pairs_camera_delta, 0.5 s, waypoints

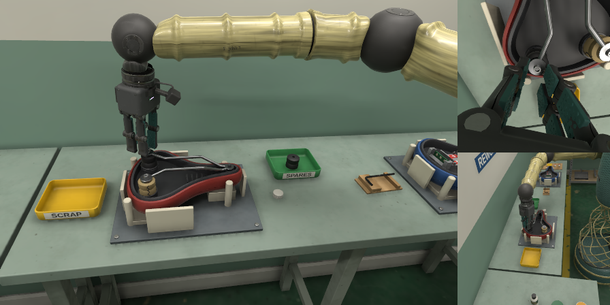R -197 -22 706, -11 82 56, -34 50 -80, 24. Camera 511, 5 -83 -56

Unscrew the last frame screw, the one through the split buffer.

position x=-1 y=+0 z=-2
